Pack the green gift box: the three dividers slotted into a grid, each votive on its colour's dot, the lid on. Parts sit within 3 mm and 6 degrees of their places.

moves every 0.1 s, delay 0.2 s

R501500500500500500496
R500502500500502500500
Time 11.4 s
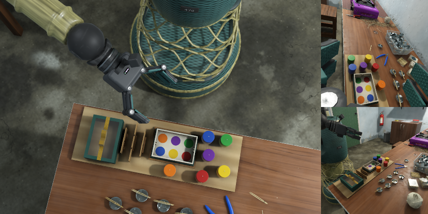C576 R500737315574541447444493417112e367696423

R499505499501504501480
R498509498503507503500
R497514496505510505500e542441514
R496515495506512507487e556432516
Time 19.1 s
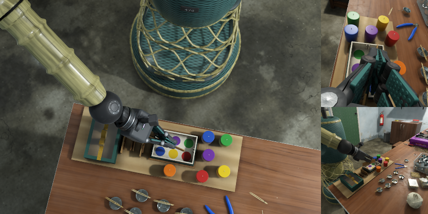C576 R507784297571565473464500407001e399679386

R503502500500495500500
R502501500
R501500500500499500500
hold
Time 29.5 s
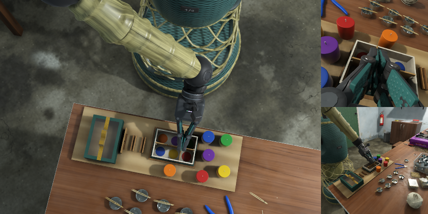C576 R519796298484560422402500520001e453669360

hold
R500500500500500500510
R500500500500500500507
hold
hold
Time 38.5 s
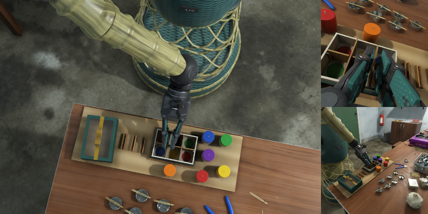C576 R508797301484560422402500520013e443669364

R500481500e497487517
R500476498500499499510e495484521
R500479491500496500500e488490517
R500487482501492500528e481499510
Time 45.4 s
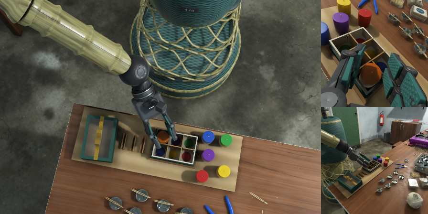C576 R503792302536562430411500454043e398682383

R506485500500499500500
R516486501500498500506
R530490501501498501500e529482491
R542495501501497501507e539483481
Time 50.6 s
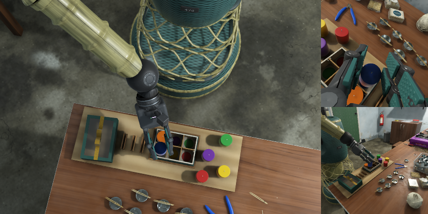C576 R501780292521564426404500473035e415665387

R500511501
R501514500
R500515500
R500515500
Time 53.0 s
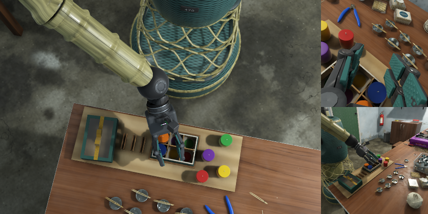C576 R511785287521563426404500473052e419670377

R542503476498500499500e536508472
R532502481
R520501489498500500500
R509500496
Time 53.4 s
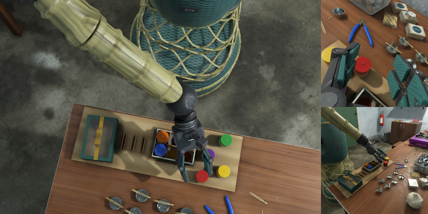C576 R529786276521562424404500474060e436671365

R503500499
hold
hold
hold
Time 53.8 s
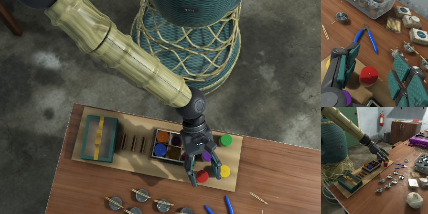C576 R533786274521561423404500474060e441672361

R500503499500500500489
R500506497
R500511496500499499500
R501514497
R500512499
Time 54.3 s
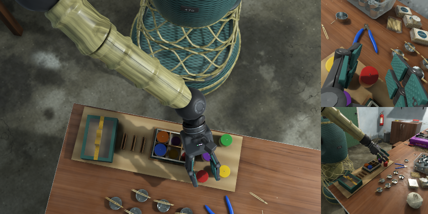C576 R533787273521561423404500473054e441674360

R501507500
R501503501
hold
hold
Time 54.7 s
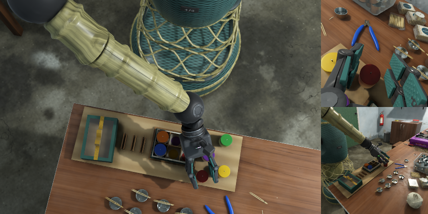C576 R533793272522560423404501473049e439678356

R500499500500500500484
hold
R500500500
hold
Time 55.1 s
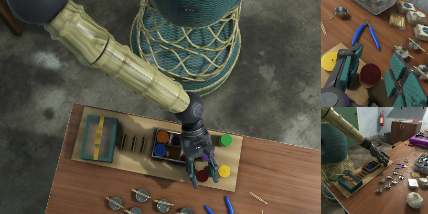C576 R533793272522560423404501473049e439679356

hold
R501500500500500500496
hold
hold
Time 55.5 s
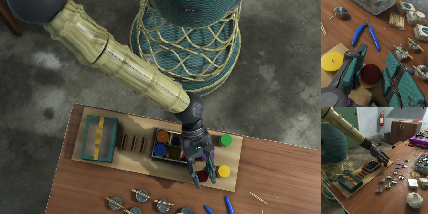C576 R533793272522560423404501473036e439679356

hold
R500493500
R500484501
R499474502e506478520
R497469504e505473525
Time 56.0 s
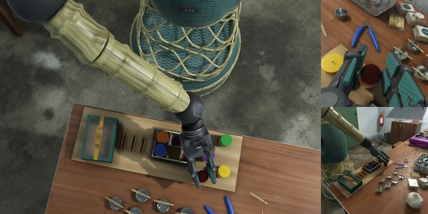C576 R533791272522560423404501473035e439678357

R491476514e494479525
R483486524e481487523
R478496530
R478500529
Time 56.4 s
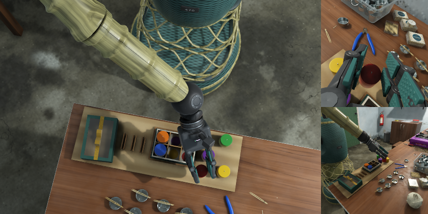C576 R530780277522560423404500473035e439668366

R485502520
R493502510
R498501503
R500500501
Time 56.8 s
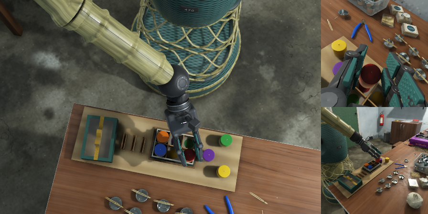C576 R522780288522560423404501473035e428667373

hold
hold
R500501500
R500503500
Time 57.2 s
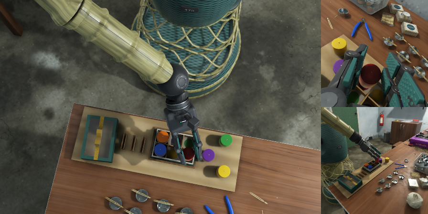C576 R522780288522560423404501473035e428667374

R500508500
R500512500
R500514500
R500515500
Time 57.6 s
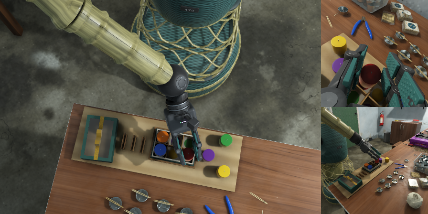C576 R522783288522560423404500473035e428669372

R500515500
R500514501
R500510500
R501507500
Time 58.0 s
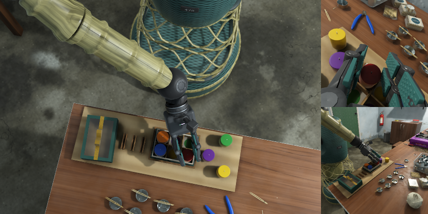C576 R522789288522560423404501473035e426674367

hold
hold
hold
R500500500500500500510
R500500500500500500507
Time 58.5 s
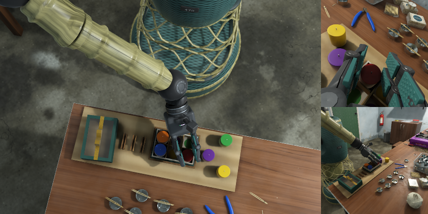C576 R522792288522560423404501473035e426677364

hold
hold
hold
R500497500e502495504
R501493501
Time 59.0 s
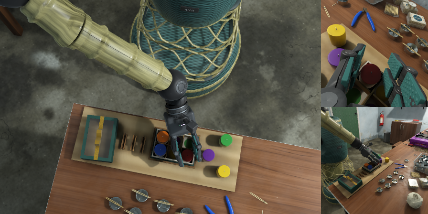C576 R522792288522560423404501473043e426677364

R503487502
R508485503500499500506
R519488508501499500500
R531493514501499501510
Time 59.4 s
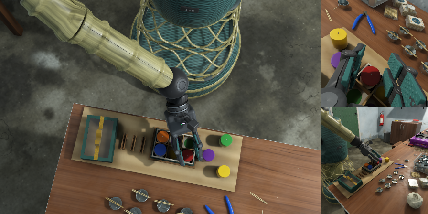C576 R523788289522560423404501473043e427674367

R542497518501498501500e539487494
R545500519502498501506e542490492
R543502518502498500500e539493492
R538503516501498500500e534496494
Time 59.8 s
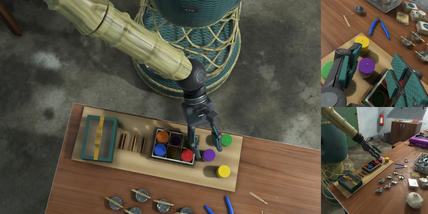C576 R538785295524562425405500470057e438668367

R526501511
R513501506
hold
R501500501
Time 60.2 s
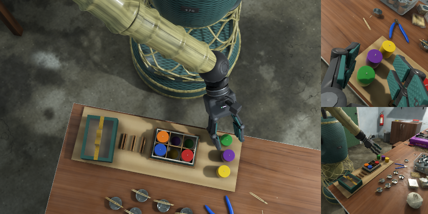C576 R551786300524563426405500469060e453666364

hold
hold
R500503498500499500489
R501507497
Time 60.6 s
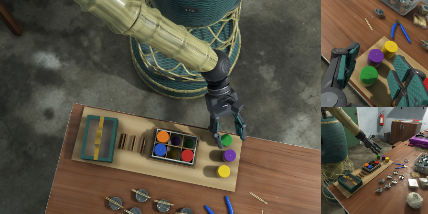C576 R552786301525563426405500468060e454666364

R501511496501500500500
R501514497
R501512499
R500508500
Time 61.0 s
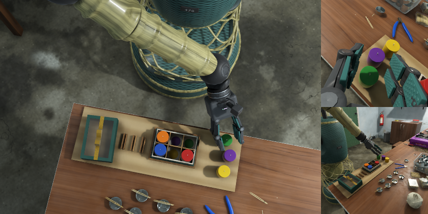C576 R553789300525563427405500468049e454668361

hold
hold
hold
R501500500500500500484
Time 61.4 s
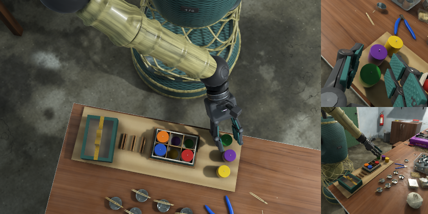C576 R553793300525563427405501468049e455671358

hold
R500500500
hold
hold
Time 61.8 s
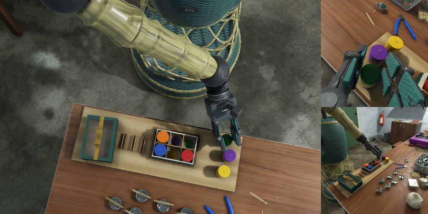C576 R553793300525563427405501468036e455671358

R500500500500500500496
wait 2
R500493500
R500486500
R500476501e500481520
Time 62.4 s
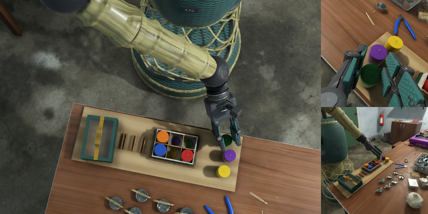C576 R553793300525563427405501468035e455671358

R497470500
R487475499
R475484498
R463493497
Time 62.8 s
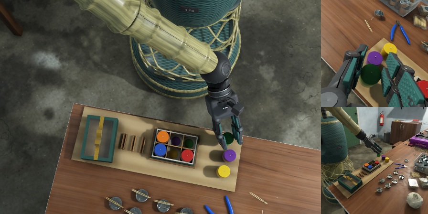C576 R552784300525563427405501468035e453664366

R455499498e458502515
R456501498e459504515
R461502498e464505513
R474503498e477503509
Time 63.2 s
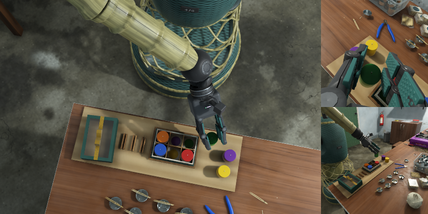C576 R537779299525563427405501468035e438663373

R487502499
R496501499
hold
R500499500
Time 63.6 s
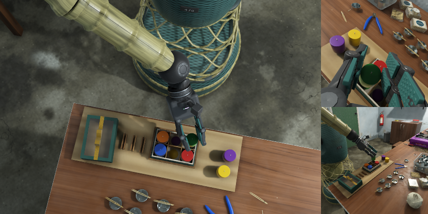C576 R525780298526563427405501468035e427665377

hold
hold
hold
R500502500
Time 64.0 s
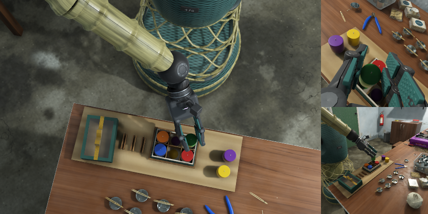C576 R524780298525563427405501468035e427665378

R500504500
R500508500
R500511501500499500500
R500514501
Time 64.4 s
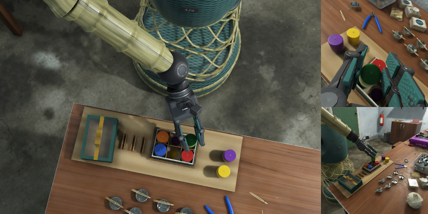C576 R524782298525563427405501468035e427666377

R500515500
R501515500
R501515500
R500511500
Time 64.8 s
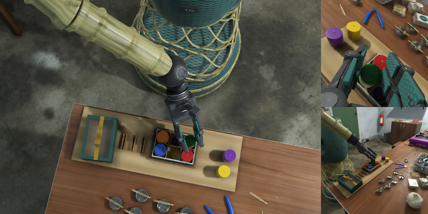C576 R524788298526563427406501467035e425670372

R500507500
hold
R500501501
hold
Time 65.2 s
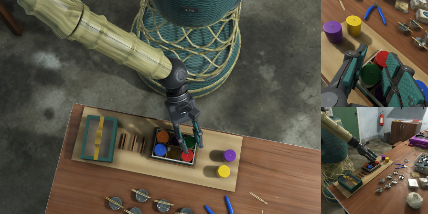C576 R524792298526563427406501467035e424675367

hold
R500501500501500500510
R500501500501500500507
hold
hold
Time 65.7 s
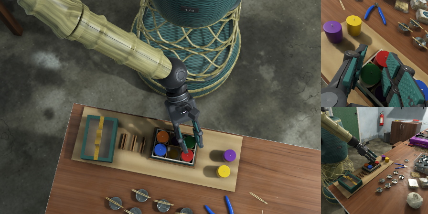C576 R524792298526563427406501467036e424675367

R501498500
R501495500
R502490499
R504485497e507487510
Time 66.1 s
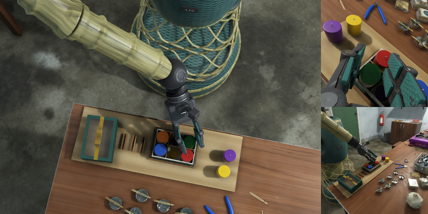C576 R524792298526564427406501467043e424675368

R511486492499500500506e513488505
R521490483499499500500e521494494
R530496475499498500512e527500484
R536499470498498500500e532505478
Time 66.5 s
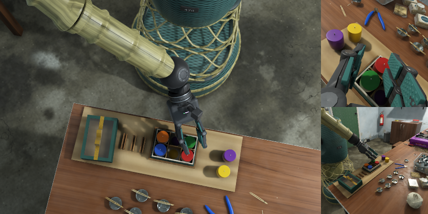C576 R527787296526563427406501467043e428670370

R537501470498498499505e532509477
R535503472498498499500
R526502479
R516502487
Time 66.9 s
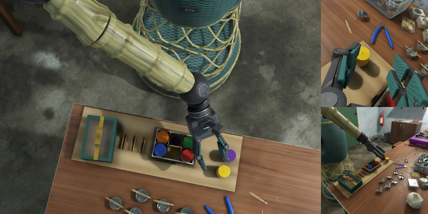C576 R541786284528562427407500464060e441671362

R507500495
R502500499
hold
hold
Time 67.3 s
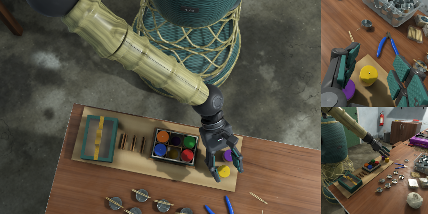C576 R549787278529561426407500464060e448674357

hold
R501503499499499500489
R502506497
R501511496
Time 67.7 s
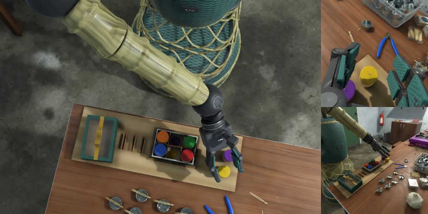C576 R549787277529561426407500463060e448674357

R501513497
R501511499
R501508500
hold
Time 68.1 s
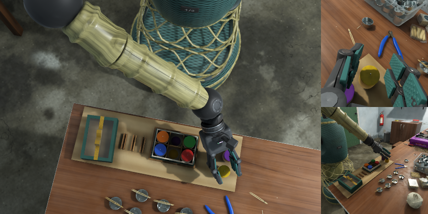C576 R550792276530560426407500463049e448678353

R500501500
hold
R500500500500500500484
hold
hold
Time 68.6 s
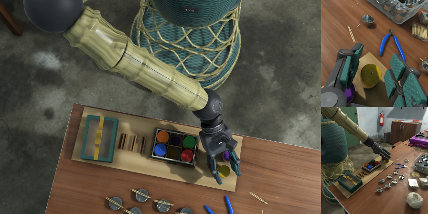C576 R550793276530560426407500463049e448680352

hold
hold
hold
R500493500500500500496
R500485500
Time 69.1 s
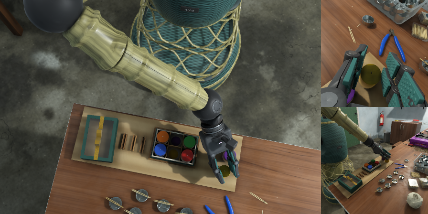C576 R550793276530560426407500463036e448680352

R499475501e502480518
R496470502500499500500e500476523
R487475505500496500500
R476483509500493500500
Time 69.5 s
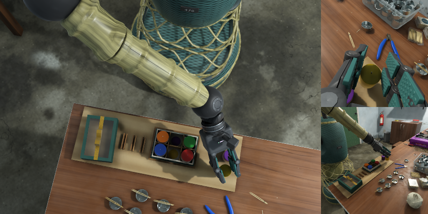C576 R550787276530560426407500463035e448675356

R464492513500490500500
R456498516501488500500
R454501518501487499500
R454503517500486500500
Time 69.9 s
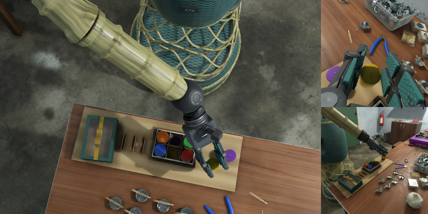C576 R537779281539560430413500451035e434671366

R456503516500487500500
R463502514501489500500
R476502509501493500500
R488502505500496501500
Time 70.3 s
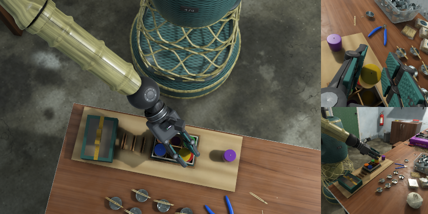C576 R519780288551560438422500437035e408676378

R496501501
R500500500500500500500
hold
hold
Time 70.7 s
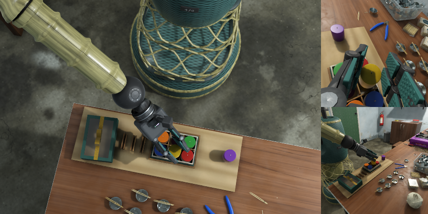C576 R512780290555560442427500431035e402677384

R500501500
R499503500
R499507500
R500511500
